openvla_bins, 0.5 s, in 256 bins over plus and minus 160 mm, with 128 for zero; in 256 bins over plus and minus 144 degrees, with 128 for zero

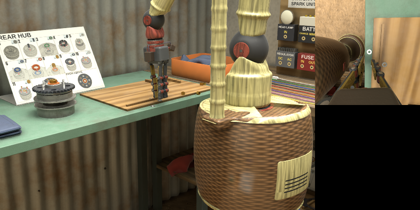R 6 -46 1689, 7 97 21, -70 -10 70, 24. Base. Camera 1306, -1 -96 -27

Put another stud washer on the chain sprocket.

127 138 132 128 128 128 47 128 128 128
